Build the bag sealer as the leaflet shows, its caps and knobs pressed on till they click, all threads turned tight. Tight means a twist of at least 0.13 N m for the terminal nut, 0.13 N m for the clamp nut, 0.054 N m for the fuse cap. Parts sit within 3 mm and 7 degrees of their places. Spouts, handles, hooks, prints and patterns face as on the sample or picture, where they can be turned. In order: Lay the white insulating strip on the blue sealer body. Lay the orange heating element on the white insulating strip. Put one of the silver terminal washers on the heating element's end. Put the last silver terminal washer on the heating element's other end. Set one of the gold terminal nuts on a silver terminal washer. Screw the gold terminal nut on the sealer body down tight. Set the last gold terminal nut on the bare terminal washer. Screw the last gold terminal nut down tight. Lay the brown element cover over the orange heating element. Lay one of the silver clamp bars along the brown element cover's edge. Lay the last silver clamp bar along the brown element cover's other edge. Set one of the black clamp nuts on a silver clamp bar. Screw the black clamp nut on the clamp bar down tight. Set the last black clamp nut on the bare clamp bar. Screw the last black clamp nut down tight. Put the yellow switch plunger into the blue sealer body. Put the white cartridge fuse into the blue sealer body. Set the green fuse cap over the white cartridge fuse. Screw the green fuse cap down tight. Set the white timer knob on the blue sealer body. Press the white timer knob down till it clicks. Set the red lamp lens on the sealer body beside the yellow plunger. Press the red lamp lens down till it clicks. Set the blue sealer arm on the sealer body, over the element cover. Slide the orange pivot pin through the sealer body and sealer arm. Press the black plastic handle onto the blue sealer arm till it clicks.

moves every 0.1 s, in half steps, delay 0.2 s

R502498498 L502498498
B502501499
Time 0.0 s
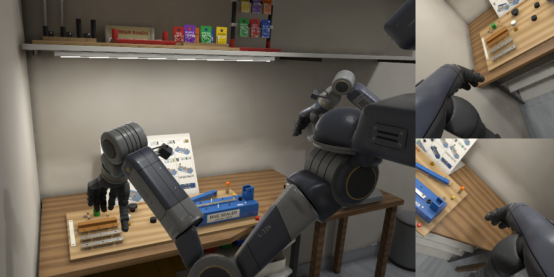C515 R594574555500600500446500584096t515488623i521606624m504606625r487607622l472604602e673566525 L448595433500600500554500416096t515512623i521394624m504394625r487393622l472396602e505595374

B509504495
B518507490
B527511485
B534514481
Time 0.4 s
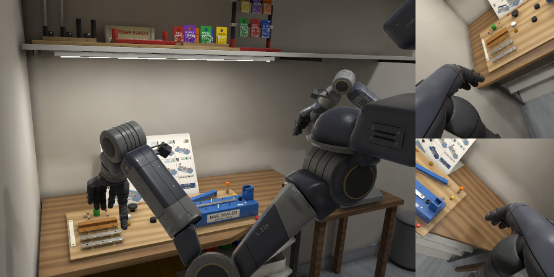C515 R594573557500600500447500585096t515488623i521606624m504606625r487607622l472604602e672566525 L447595435500600500553500415096t515512623i521394624m504394625r487393622l472396602e503595376

B541516477
B546518474
B550519472
R504500498 B553520471
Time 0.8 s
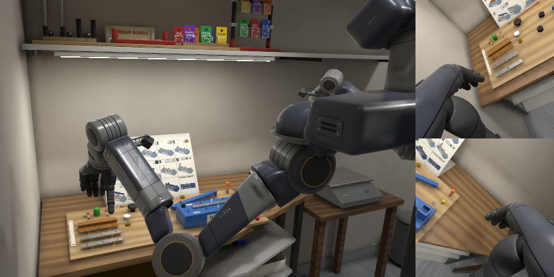C515 R589573569500600500452500588096t515488623i521606624m504606625r487607622l472604602e666566531 L434595457500600500548500412096t515512623i521394624m504394625r487393622l472396602e489595392

B554521470
B553521470
B550519471
B547518474
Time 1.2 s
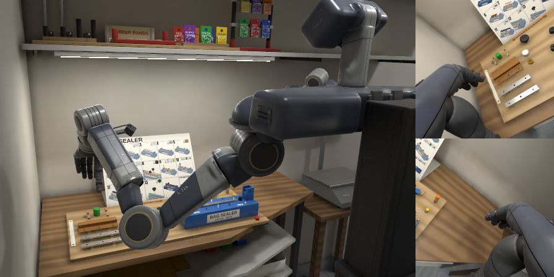C515 R583574586500600500461500592096t515488623i521606624m504606625r487607622l472604602e657566541 L419595489500600500539500408096t515512623i521394624m504394625r487393622l472396602e468595419

B542516477
L506496496 B536514480
B529512483
B521509488
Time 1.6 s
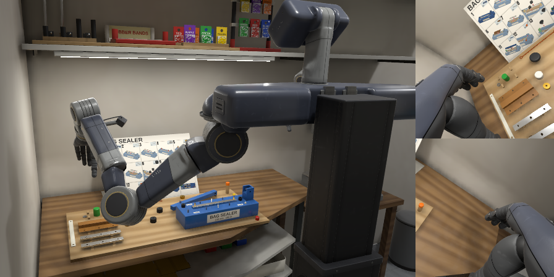C515 R580574602500600500468500595096t515488623i521606624m504606625r487607622l472604602e650566551 L408595518500600500532500405096t515512623i521394624m504394625r487393622l472396602e451595444

B512505493
hold
hold
hold
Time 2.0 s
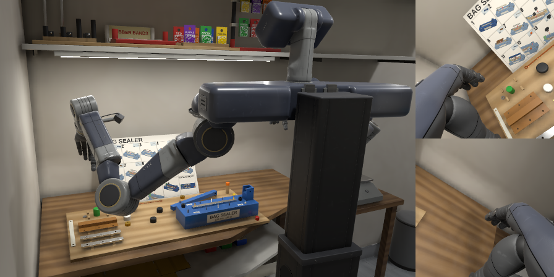C515 R579574608500600499471501596096t515488623i521606624m504606625r487607622l472604602e647566556 L405596530500600500529499404096t515512623i521394624m504394625r487393622l472396602e444595457

hold
hold
hold
hold
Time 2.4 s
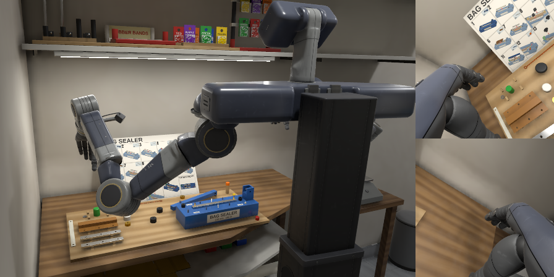C515 R580573607500600500471500596096t515488623i521606624m504606625r487607622l472604602e647566556 L406595528500600500529500404096t515512623i521394624m504394625r487393622l472396602e444595457

hold
hold
hold
hold
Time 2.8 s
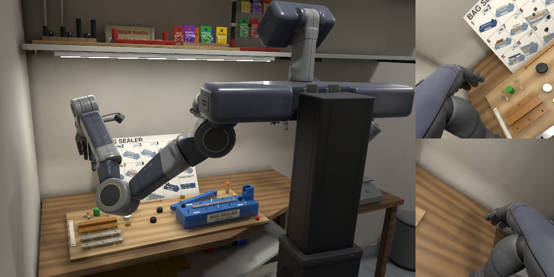C515 R579574607500600500471500596096t515488623i521606624m504606625r487607622l472604602e647566556 L405595529500600500529500404096t515512623i521394624m504394625r487393622l472396602e444595457

Li499500500m500510500r500504501
Li497500500m500534493r500524499l501512505
Li495500500m501555471r501558481l505543504
Li495500500m502549457r502560455l507563481
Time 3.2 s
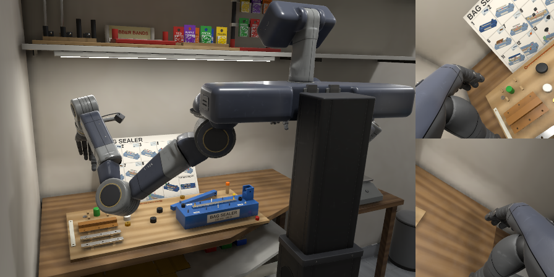C515 R579574607500600500471500596096t515488623i521606624m504606625r487607622l472604602e647566556 L405595529500600500529500404096t515512623i521394624m504400625r487396622l472396602e444595457

Lm502527461r502538451l505550456
Lm501508479r502511467l503523458
Lm500502493
Lm500501495l500499491
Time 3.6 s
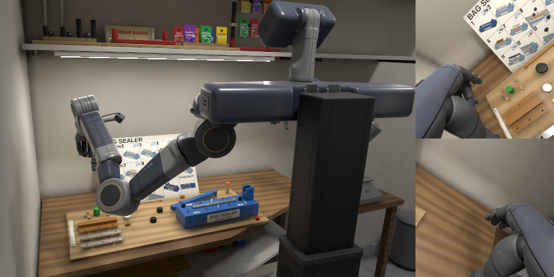C515 R579574607500600500471500596096t515488623i521606624m504606625r487607622l472604602e647566556 L405595529500600500529500404072t515512623i515395624m506455581r489460576l478462575e444595457

Lt500498501i500506502r500500495l500499495
L496510494500488500500t500490501i500516500
L490526488500474500500t500488501i500516498m500500499
L489538486500468500500t500487501i500511495
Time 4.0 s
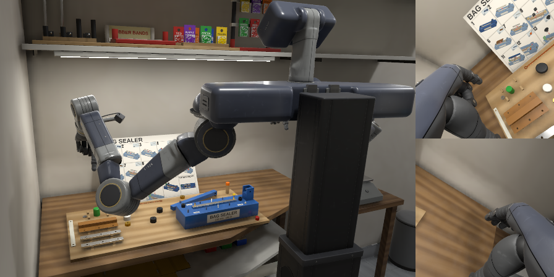C515 R579574607500600500471500596096t515488623i521606624m504606625r487607622l472604602e647566556 L405596529500600500530500405069t515511623i515398625m506457575r490460568l478461560e444595457

L487540483500466500500i501511484
L489542486500466500500i501511485
L488542488500466502500t500499497i501510489
L489542486500466502500t500495493i501510496
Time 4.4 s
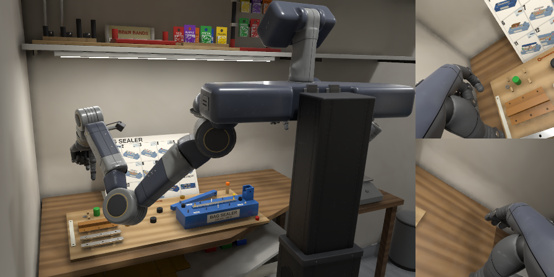C515 R579574607500600500471500596096t515488623i521606624m504606625r487607622l472604602e647566556 L402604526501600500553500415044t515496626i516419615m506457575r490460566l478461560e449601456

L489542486500466500500t500490486i501511499
L489542486500466500500t500489484i500505500
L488542488500464502500t501490487i501504500e524520499
L488542488500464502500t501491494i500502500
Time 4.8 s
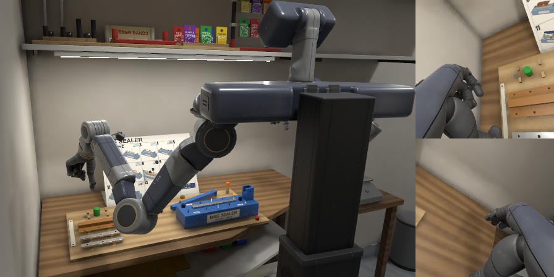C515 R579574607500600500471500596096t515488623i521606624m504606625r487607622l472604602e647566556 L399614523501600500573500432029t516488616i517432607m506457574r490460566l478461560e455608455

L488542488500466500500t501490498
L490542488500466500500t500497499i500502499
L488542488500466500500t501490497i502512495m500500498r500499498l500500498
L488542488500466500500t501498500i500500501m500499500r500499500l501500500
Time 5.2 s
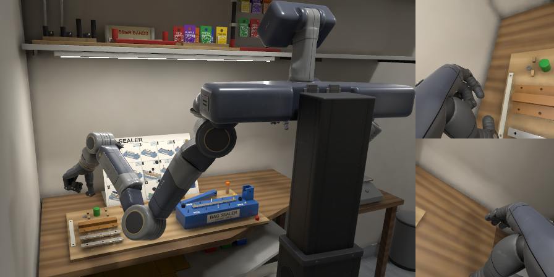C515 R579574607500600500471500596096t515488623i521606624m504606625r487607622l472604602e647566556 L396624521500600500589500455017t517477606i517434608m506457574r490460566l478461560e461612456

L490544488500466500500t501498501i500497502
L490542488500466502500m500500501r500500501l500500501
L490542488500466502500t500500501
L490544488500466500500t500499500
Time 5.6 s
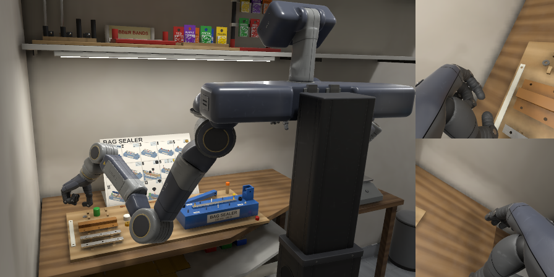C515 R579574607500600500471500596096t515488623i521606624m504606625r487607622l472604602e647566556 L394634518500600501598500480013t518473606i518435608m506456574r490459566l479461559e465616458

L490544488500464500500
L490542490500464500500e496498512
L490544490500466500500
L490544490500466500500
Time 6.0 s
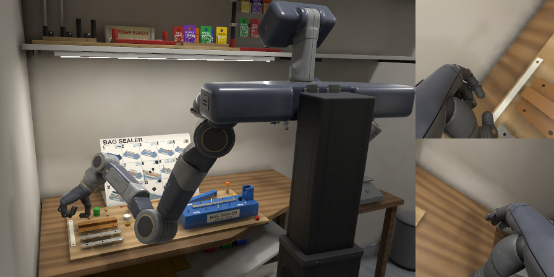C515 R579574607500600500471500596096t515488623i521606624m504606625r487607622l472604602e647566556 L391644516500600501600500507012t518472607i518434608m506457574r490459566l478461559e468617461

L492542490500466500500
L494534492500472502500
L498526496500478502500
L500516498500486500500
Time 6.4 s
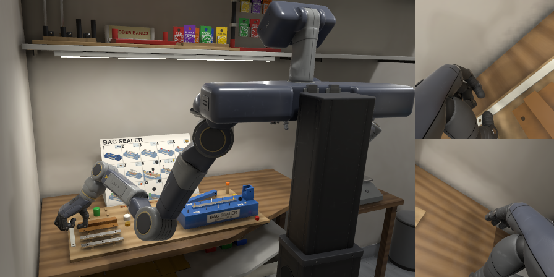C515 R579574607500600500471500596096t515488623i521606624m504606625r487607622l472604602e647566556 L389654514500600500595500532012t518472607i518434608m506457574r490459566l478461559e467617464

hold
hold
hold
hold
L502498498
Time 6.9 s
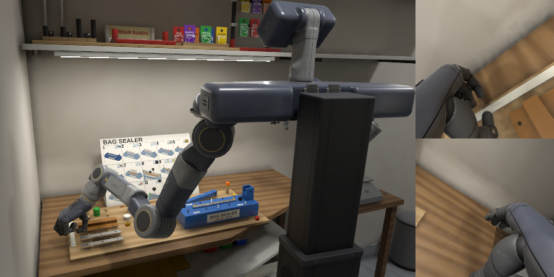C515 R579574607500600500471500596096t515488623i521606624m504606625r487607622l472604602e647566556 L389657514500600500592500540012t518472607i518434608m506457574r490459566l478461559e466616466

hold
L502498496
hold
L502498498
hold
L502504500
L500518502
L500526502498502500500
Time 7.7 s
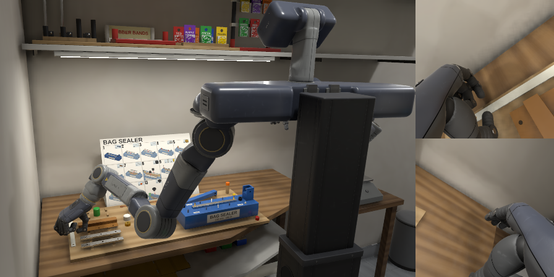C515 R579574607500600500471500596096t515488623i521606624m504606625r487607622l472604602e647566556 L389657513500600500592500540012t518472607i518434608m506457574r490459566l478461559e467617466

L500524500
L500518498
hold
L502502498
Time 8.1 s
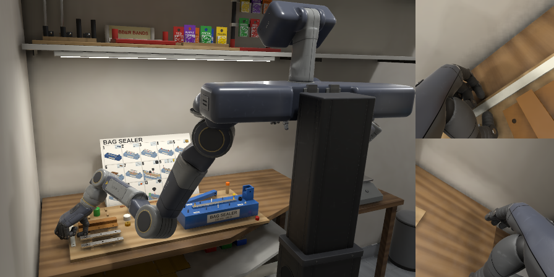C515 R579574607500600500471500596096t515488623i521606624m504606625r487607622l472604602e647566556 L389661514500600499592500539012t518472607i518434608m506457574r490459566l478461559e467617466

Li499501499
hold
Lt500495500
hold
Li500501500
hold
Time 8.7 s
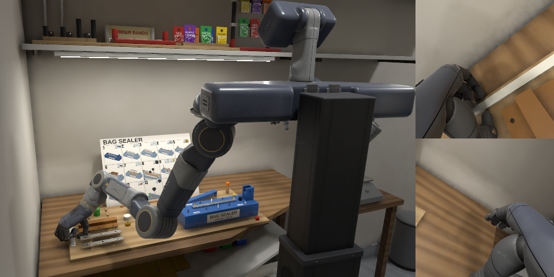C515 R580574607500600500471500596096t515488623i521606624m504606625r487607622l472604602e647566556 L389662514500600500592500539012t517472606i517433608m506457574r490459566l478461559e467617466

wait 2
Lt500502500i500503499
Lt501499499i501505498m500500498r500500498l501500498
Lt500497498i501507497m500500497r500500497
Lm500500497l501499497
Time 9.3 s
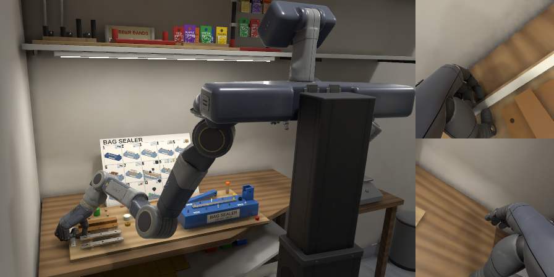C515 R580574607500600500471500596096t515488623i521606624m504606625r487607622l472604602e647566556 L389662514500600500592500539009t517468606i517433608m506457574r490459566l478461559e467617466

Lt500497499i501507498m500500497r500500497
Lt501498500i501506498m500500497r500500497l501500498
Lm500500497r500500497l500500498
Lt500498500i501506498m500500497r500500497l500500498
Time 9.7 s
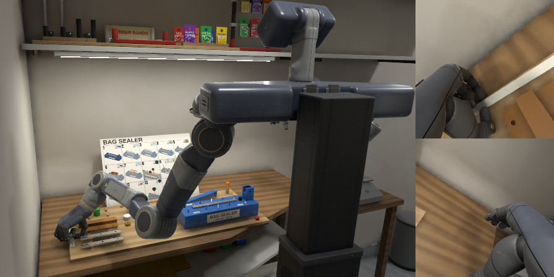C515 R579574607500600500471500596096t515488623i521606624m504606625r487607622l472604602e647566556 L388663514500600499592500539004t517465604i518436607m506457570r490459562l479460556e467617466

Lm500500497r500500497l500500498
Lm500500497l500499498
L502498498m500500497r500499497l500499498
Lm500499498l500499498
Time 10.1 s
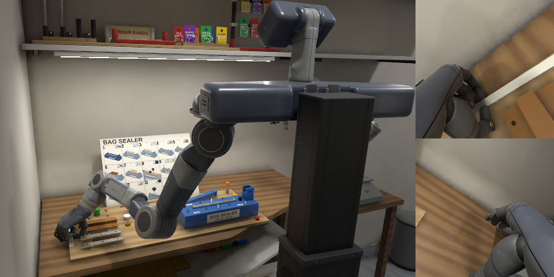C515 R579574607500600500471500596096t515488623i521606624m504606625r487607622l472604602e647566556 L388663514500600499592500539002t518463604i518436607m506457566r490460559l479460554e467617466

L504498500t500498500i501507498m500499498
Lr499499499l500499499
Lm500499499
L506498500t501498499r499498499
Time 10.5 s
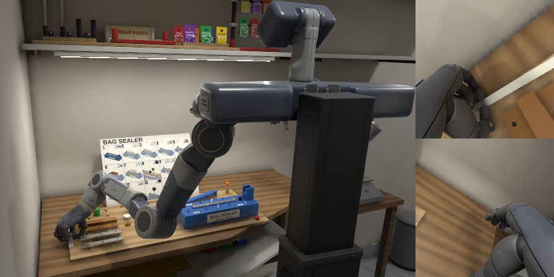C515 R579574607500600500471500596096t515488623i521606624m504606625r487607622l472604602e647566556 L388662513500600499592500539002t518463605i518438608m506456563r490459557l478459551e467617466

L508490502
L512482502
L516474493i501507496
L517472479t500496498i501506497
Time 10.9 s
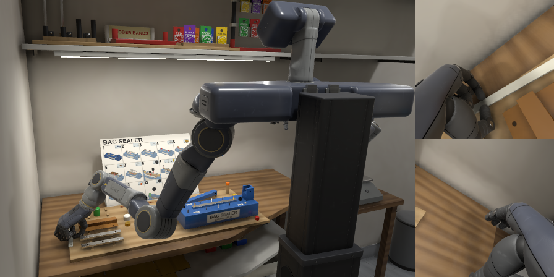C515 R579574607500600500471500596096t515488623i521606624m504606625r487607622l472604602e647566556 L388662514500600499592500539002t518463605i518437609m506455563r490457556l478458551e467617466

L517480467t500494498
L517494461t500494497i501505498
L515508465
L513516472
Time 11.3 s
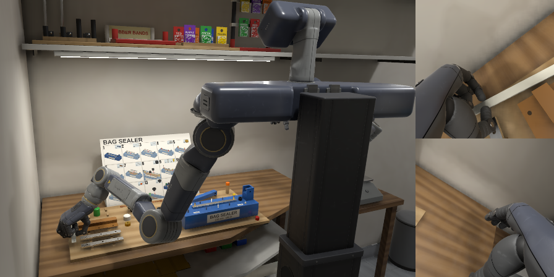C515 R580574607500600500471500596096t515488623i521606624m504606625r487607622l472604602e647566556 L392657509500600500592500539002t518464606i518439608m506455563r490457556l478458551e470619464

L509520482
L504520492
L500512496
hold
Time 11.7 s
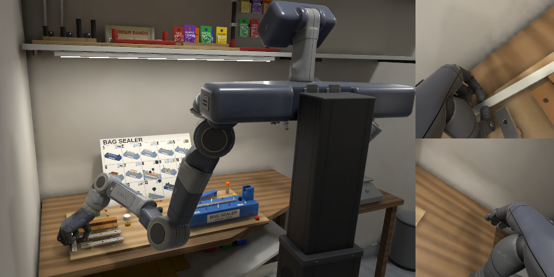C515 R580574607500600500471500596096t515488623i521606624m504606625r487607622l472604602e647566556 L394661504500600500592500539002t518464606i518439608m506455563r490457556l478458551e476622461

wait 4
L500500498
hold
hold
Lt500497498i500502499
Lt500501500i500501500
Lt500502500i500498500
Lt500503501i500497500
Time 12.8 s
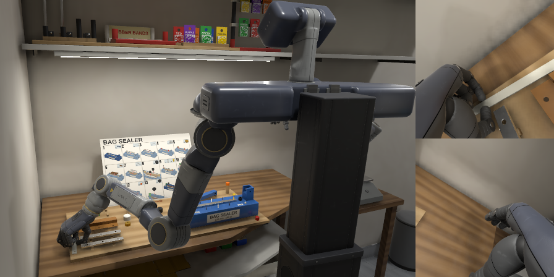C515 R580574607500600500471500596096t515488623i521606624m504606625r487607622l472604602e647566556 L394662504500600499592500539002t518464605i518439608m506455563r490457556l478458551e477622461

Lt500504501i500495500
Lt500504501i499495500
Lt500503500
hold
